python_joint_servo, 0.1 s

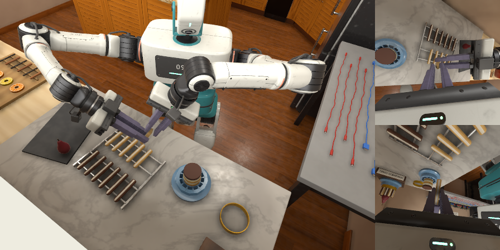R joints 123 57 -113 110 -34 53 127, 417 -73 1045, 0 77 -64, -100 0 0, 14. L joints 122 24 -94 93 -50 71 69, 417 -46 1086, 0 -47 -88, 0 -88 47, 17. Torso joints 288. Base. Camera 812 98 1618, -63 -6 -77, -15 99 5
right.servo_j([2.152, 0.988, -1.967, 1.928, -0.587, 0.930, 2.214])
right.gripper.move(0.014)
left.servo_j([2.128, 0.416, -1.641, 1.619, -0.881, 1.240, 1.202])
left.gripper.move(0.017)
torso.move(0.288)
base.move(0.000, 0.000, 0.000)

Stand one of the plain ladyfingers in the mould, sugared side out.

right.servo_j([2.152, 0.988, -1.966, 1.927, -0.588, 0.931, 2.213])
right.gripper.move(0.010)
left.servo_j([2.126, 0.414, -1.642, 1.619, -0.883, 1.236, 1.202])
left.gripper.move(0.007)
